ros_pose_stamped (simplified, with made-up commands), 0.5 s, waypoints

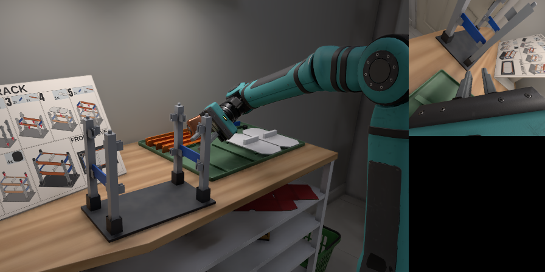R 579 -225 100, 29 85 -43, 64 16 75, 23. Camera 220 653 446, 34 -88 -33, -93 -38 4
pose: {position: {x: 0.5789, y: -0.2252, z: 0.0998}, orientation: {x: -0.375, y: -0.758, z: -0.529, w: 0.068}}
gripper: {position: 0.0230}

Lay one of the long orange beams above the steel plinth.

pose: {position: {x: 0.6407, y: -0.2904, z: 0.0832}, orientation: {x: -0.663, y: -0.706, z: -0.205, w: 0.143}}
